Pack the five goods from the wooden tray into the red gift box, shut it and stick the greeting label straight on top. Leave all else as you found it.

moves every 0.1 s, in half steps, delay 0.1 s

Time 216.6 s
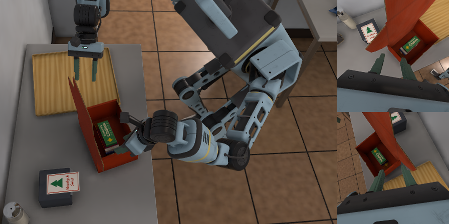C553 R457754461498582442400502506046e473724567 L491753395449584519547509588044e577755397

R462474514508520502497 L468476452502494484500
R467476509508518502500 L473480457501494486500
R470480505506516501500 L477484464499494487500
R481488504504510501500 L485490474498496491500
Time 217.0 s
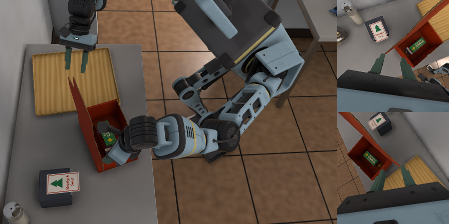C553 R448748465489585448402501521043e474719566 L484748385460590519544501590044e566737403

R494494501502504500500
hold
hold
L498500500
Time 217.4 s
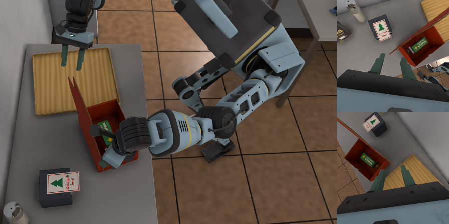C553 R446747465487586450403500526043e475717564 L482747382463591518543500590044e562729407

hold
R498504498 L498504502
R496518491 L493518505
R496534483 L486532507
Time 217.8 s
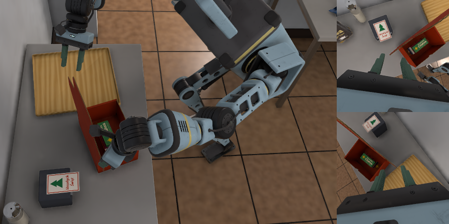C553 R446747465487586450403500526043e475717564 L482747382463591517543500590044e562730407

R493544476 L482546508
R492548473e501516480 L481550510
R493542478 L484544509
R497530485500500500478 L488532508500500500477
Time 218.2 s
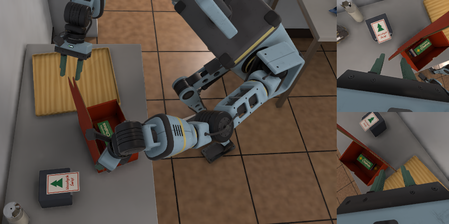C553 R444756460487586450403500526043e475721560 L478756384463591517543500590044e561735407

R508518500 L502516509
R518508512500500500476 L518504512500500500467
R530504519 L527500516
R537508519500502500492 L527502525500500500482e523540481
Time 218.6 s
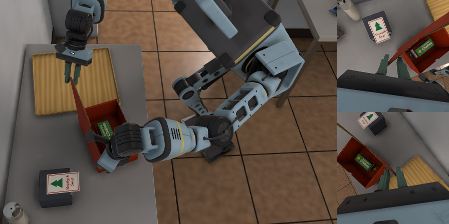C553 R446760460487586450403500525016e474723561 L479760386463591517543500590018e563740406

R541508511500502500493 L526502530
R540508505502506500495 L525500526500494500500
R533506499502518500500 L517498522500482500500e524520485
R526506496502532498500 L510498521502468498500e522510486
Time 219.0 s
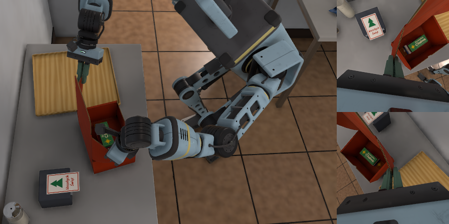C553 R455761462486585450404500526004e474722566 L484760392463591517542501591002e568749402

R522504493502538498500 L506500520502464498500e519510490
R523504491502538498500 L504500519502464500500e509514496
R521504488500538500500 L504500519502464500500
R519504488500538500500 L501500521502462500500
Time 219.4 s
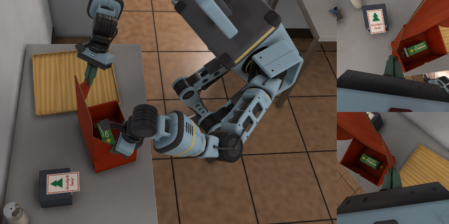C553 R460761460474586455413500549003e475717562 L486760396460591507518501598001e572752399

R518504486500538498500 L499500520502462500500e500498500
R518504484500538498500 L498500518502464498500e500488498
R518504484500538498500 L498498518502464500500e494488501
R517504481500538500500 L498500520502462500500e496488501
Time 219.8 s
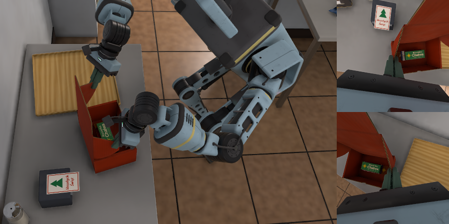C553 R464761457463585464430500571002e479713554 L486760401459591496491501600001e573752399

R517506481500538502500 L498500520500462502500e496486501
R517506481497538503500 L498500520499464504500e495494503
R517508481497538503500 L498500520499464506500e493496505
R518510484496534507500 L500504518498466510500e500490498
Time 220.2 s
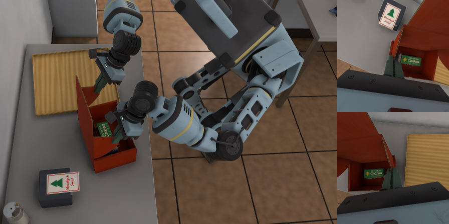C553 R467762453453584475453500588002e484710544 L485761405460590484464500593001e572750400

R520520494492520519500e512504476 L509512512494480519500e528510484
R521526505487506528500e497514497 L521518509487494528500e549532474
R521532509487500532500 L524522510487500532500
R518532510487498532500 L523524509485502531500
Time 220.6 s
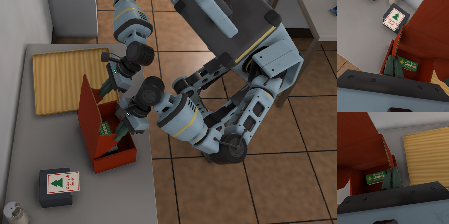C553 R471765452438575477467501594002e486711538 L487763408451583473450498586001e577753397

R516534510487498532500 L521526507485504529500
R514536509487498532500 L519528506485504529500
R512536509489496532500 L517530506485504529500
R510536509491496531500 L515530505486506527500
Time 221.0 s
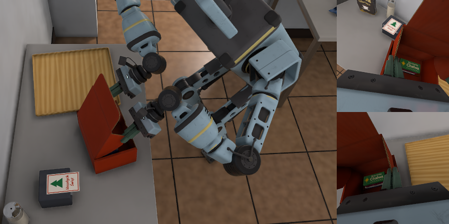C553 R475771454422554468464504593002e486713536 L492769410432564465452497588001e591763393

R506530508492496527500 L513526505487506522500
R505524505494498519500 L509520504490504516500
R503514505496500509500 L505510503496504507500
R502508502500500502500
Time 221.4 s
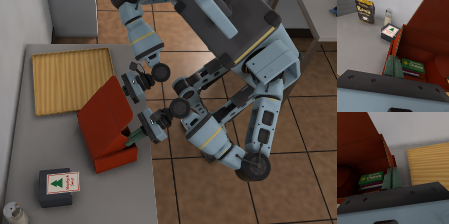C553 R476777455415535462460502592002e488717532 L495775410420546461455498589001e601770392

hold
L500500502
L500500502502500498516
hold
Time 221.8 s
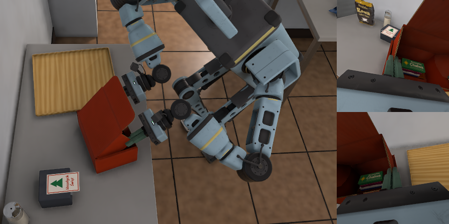C553 R477777455414534461460503591002e488718532 L495775410419545461456498590001e602770392

hold
hold
L502500500500502498500
L511496505506504493500
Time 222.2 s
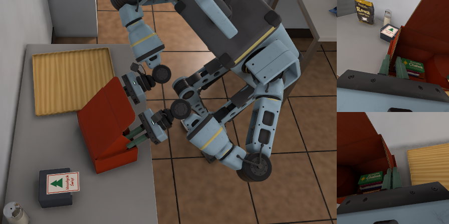C553 R477778455414534461460502591003e488718531 L495775411420545462456498590018e601770392

L522490511513506489500
L531482515520506486500
L536472521526504483500e509464488
L530454523530496486500
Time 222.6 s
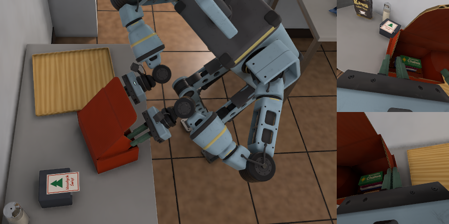C553 R477778455414534461459502591003e488718531 L499773413422554469459492591018e604767390

L519436525529486490500
L511430525530482495500
L509426523530480496500
L507426522530478495500
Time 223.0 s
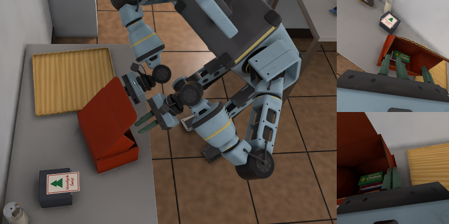C553 R477778455414534461459502591003e488718531 L504760418428566477451476584017e598760390

L507426524528478494500e449452507
L503430523528480496500e462436506
L495434521528480496508e470424505
L477444521530478496500e469426509
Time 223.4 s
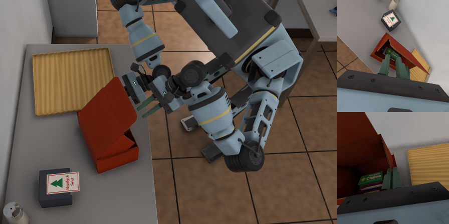C553 R477778455414534461460502591003e488718531 L506744423434573482438461568017e587749391

L460454522530478496509e461438518
L446464521530480496500e455448525
L438468519530480496508e453460528
L436474518528478496500e447468535
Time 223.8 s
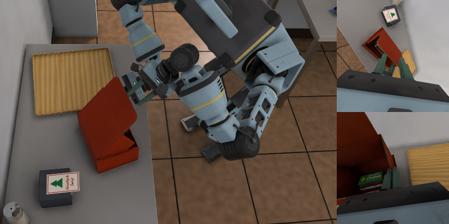C553 R477778455414534461460502591003e488718531 L498733428439578489427450546034e579735395

L438486521528478496500
L440518519527480498500
L447546515525482498500
L461552510519486498500
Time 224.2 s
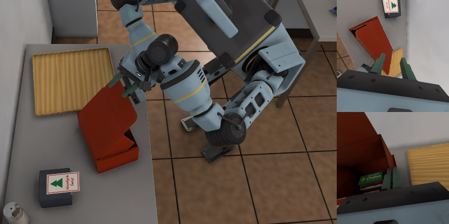C553 R477778455414534461460502591003e488718531 L484731433443582496419445522042e568732402

L475542509515490499500
L493542505515490497500
L508542502517488496500
L516536502520484494500
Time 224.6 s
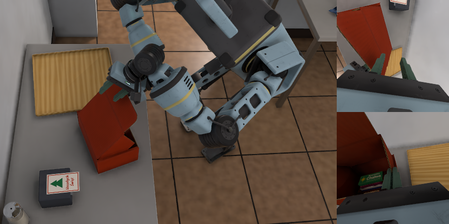C553 R477778455414534461460502591003e488718531 L479742434445584502417445507042e566738404

L518528502522482495500
L514528501522482493503
L510530500523482491503
L507536497523482491500
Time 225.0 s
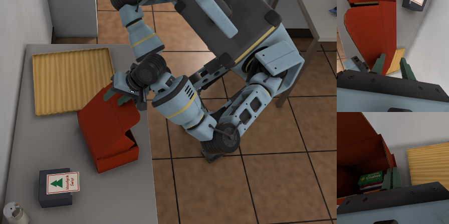C553 R477779456414534461459502591003e488718531 L482748435448585509415449487043e568744402

L505542497523482491500
L499546494522482493500
L494544492520486494503
L489540493511492496500
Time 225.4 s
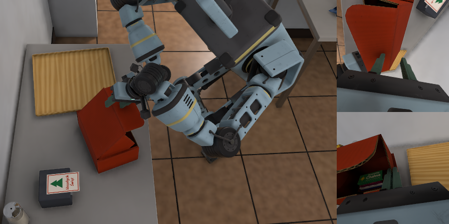C553 R477779456415535461460502591002e488718531 L483753434451585517415458467043e570749401

L485538493503496497496
L483540494
L483542494498500500485
L481536492
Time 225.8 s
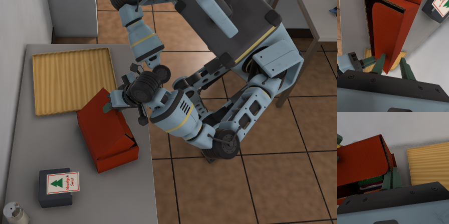C553 R477778455415535461460502591003e488718532 L481758432452585520416462462040e570752401

L483522492
L489512495
hold
hold
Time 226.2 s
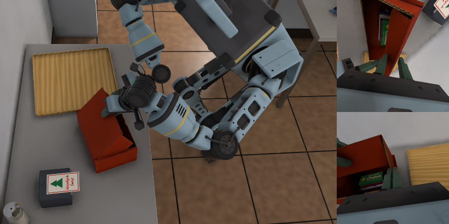C553 R476777455414534462460502592003e488718532 L478763431452585520416462462030e569754402

R502504500500500500512
L498502500500500500500
R504504501500500498500
R509502506503496495500 L498502498500500500500
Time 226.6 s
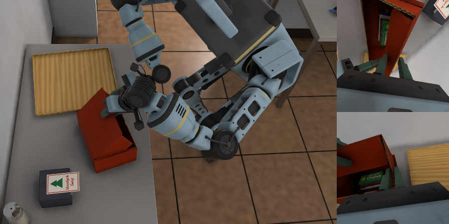C553 R477778455414534462460502592014e488718531 L478763431452585520416462462030e569754402

R518500512507492489500
R530500519510486482500e491472531
R535500526515482479500e486470542
R515494540517478481500e469480571
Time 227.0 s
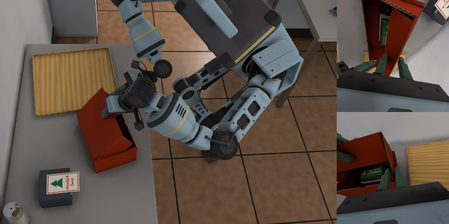C553 R481778458420543459455501589014e487714535 L478763431452586520416462461030e569754402

R490492551516474483500e452500604
R475490548513470487500e451516616
R468490534513468489496e463520609 L498504500498500502500
R469488520513468489500e474518595 L502510500496500507500
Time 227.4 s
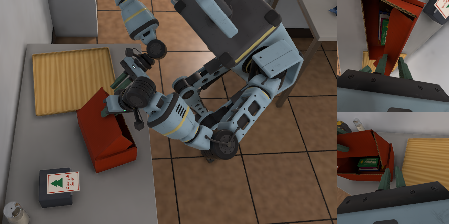C553 R481776468435557450438498579014e478714555 L478763431452585520416462461030e569754402

R472488508513468489500e483520576 L508516502495500515500
R473490500512468491500 L511524505491500521500
R476490499512468491497e496508544 L515530505488500526500
R478488497512468491500e495514538 L515534505487500528500
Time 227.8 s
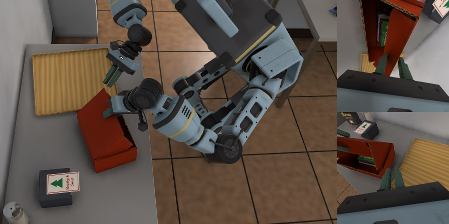C553 R474773470453567442421497561010e474717572 L480765432444581517421452463030e574757400

R478488497514468491495e496514528 L513534505487502528500
R478488497512470491500 L509534504488502526500
R480490498510472490500 L509532504489500520506
R484494498510476494500 L507524504495502505500
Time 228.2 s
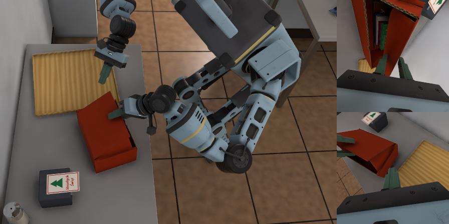C553 R470770470472575440409498541000e474719579 L483771433427568510433433468030e585767396

R488494497507484495500 L507514504501504488517
R494496499503492497500 L515506507507504477500
L522502511510502474511
L524506512509500477500
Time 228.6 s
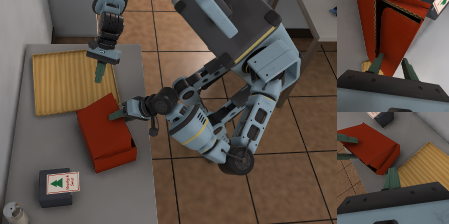C553 R467769469482579441404500529000e473719579 L486774434431571511429436469052e586767396

L519510508506500483500
L515520505
L513526505e513506495
L513532505
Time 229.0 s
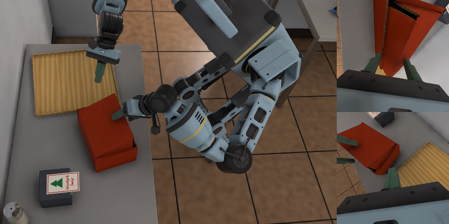C553 R467769470483579441404500529000e473719579 L490776436440578515422447466062e584766396

L511534505500500498500
L509534504
L507534504
L505530503
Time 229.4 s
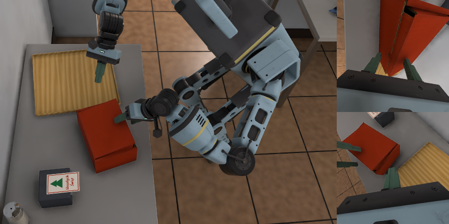C553 R467769470482579441404500529000e473720579 L492782437440579515422447466062e587769396

L506524501
L504514501
hold
hold
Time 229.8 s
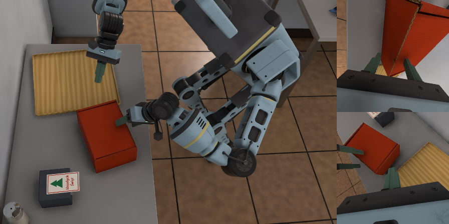C553 R467769470482579441404500529000e473720579 L493787437440579515422447466062e589771396

R502502484 L506480493499502506500
R504502466 L513456480497504514486
R505504458 L519440453493506521500
R503504460500498500500e503496462 L522440431492506527475
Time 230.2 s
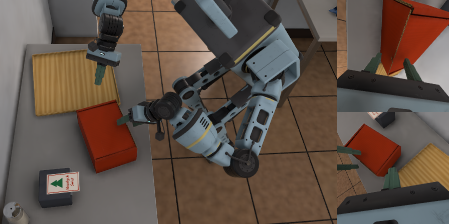C553 R467769466483579441404500529000e473720576 L494782435437576515424443468059e592770395

R501504459 L516448413491508531500
R502502457 L505460405491508533491e580486481
R503504458 L489474403490508535500
R503502460 L475488404490508535500
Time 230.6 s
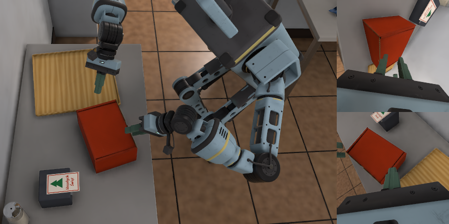C553 R468770457483579441404500528000e474720566 L497771418422561514438425476026e608766389

R503504460 L459504409490510535500
R503504460 L446514412490510535500
R503504462 L439522418488508534500
R502502466500498502500 L435526426489506532497
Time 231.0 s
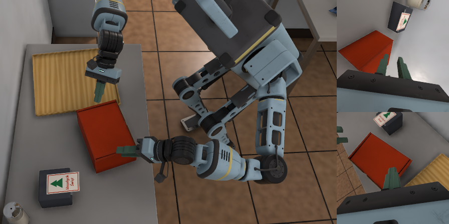C553 R469771448483579441404500528000e475721557 L489770397410540516458410486026e612770390

R501502480 L436524430491506531500
R499500494500500500500 L437522432491508529500
R500500500 L449520445493506523500
L461516462494504517500
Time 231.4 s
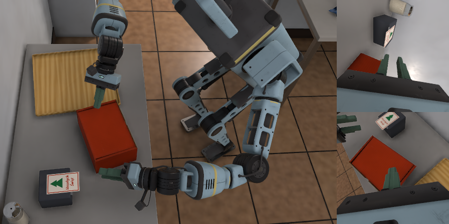C553 R469771443483579441404500527000e477721553 L476776380404519518480402495023e599779397

L478508481495502511500
hold
L498498502500500500500
L500500502
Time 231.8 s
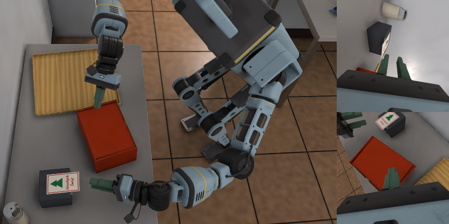C553 R469771443483579441404500527000e477721553 L470778375403511519488401498023e591782401

hold
L494514501
L485530503
L474542506
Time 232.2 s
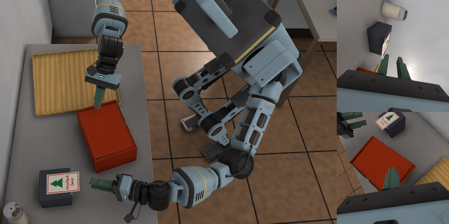C553 R469771443483579441404500527000e477721553 L470780375403512519488401498023e590782402

L464546506500500500496
L459534507
L459516509500500500497
L464506506
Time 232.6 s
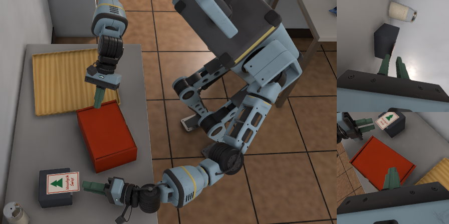C553 R469771443483579441404500528000e477721553 L463788376403512520488401498019e581783406

L468504505
L481502504
hold
hold
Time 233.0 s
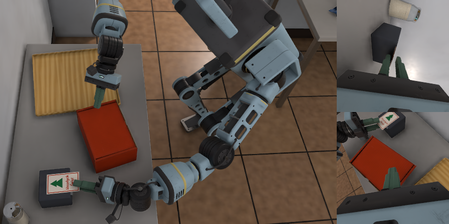C553 R469771443483579441404500528000e477721553 L456789378403512520488401498016e574779409

L500502500500500500484
hold
hold
L500506500
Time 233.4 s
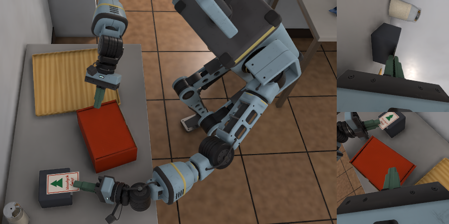C553 R469771443483579441404500527000e477721553 L456789377403511519488401498000e573779409

hold
hold
L504484501
L508460500
